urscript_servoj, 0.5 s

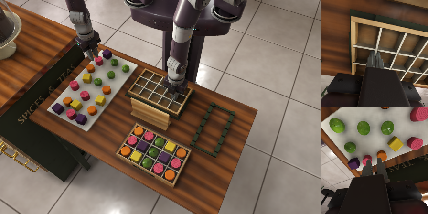R joints 42 29 29 122 -47 1 -55, 257 -370 112, -1 0 -100, 87 -49 0, 16. L joints -29 34 54 87 -6 5 19, 335 41 26, 1 1 -100, -26 -97 -1, 3. Torso joints 770. Base. Camera 952 122 939, -51 -12 -85, -24 97 0
servoj([0.7371, 0.5092, 0.5018, 2.1241, -0.8253, 0.0114, -0.9671]) # right
rq_move(211) # right
servoj([-0.4982, 0.5905, 0.9416, 1.5099, -0.0960, 0.0958, 0.3346]) # left
rq_move(246) # left
set_torso([0.770])
set_base([0.000, 0.000, 0.0000])

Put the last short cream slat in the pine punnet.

servoj([0.6576, 0.5542, 0.4317, 2.1526, -0.7507, 0.0022, -0.8958]) # right
servoj([-0.4959, 0.5819, 0.9365, 1.5177, -0.0904, 0.1031, 0.3267]) # left
rq_move(211) # left
set_base([0.000, 0.000, -0.0001])
